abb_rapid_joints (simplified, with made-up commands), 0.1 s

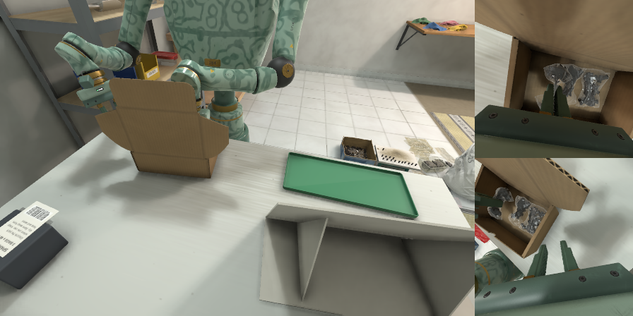R joints 14 22 -9 106 85 -121 13, 422 -222 931, 14 35 -93, 76 -64 -13, 26. L joints 31 4 -58 88 54 -113 101, 405 0 867, 21 0 -98, 9 -100 2, 4. Torso joints 440. Base. Camera 903 255 1297, -73 -15 -66, -22 98 1
T_ROB_R: MoveAbsJ [14.0,22.1,-8.9,106.1,84.5,-121.4,12.9], v10, fine, tool0;
T_ROB_R: g_MoveTo 26.1;
T_ROB_L: MoveAbsJ [31.5,4.4,-58.4,87.7,53.5,-113.4,100.5], v10, fine, tool0;
T_ROB_L: g_MoveTo 3.8;
Set_torso [439.5];
Set_base [0.0,0.0,0.0];

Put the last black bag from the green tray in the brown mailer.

T_ROB_L: MoveAbsJ [31.8,4.0,-59.1,81.6,52.9,-107.1,96.3], v300, fine, tool0;
T_ROB_L: g_MoveTo 0.0;
Set_base [0.1,0.0,0.0];
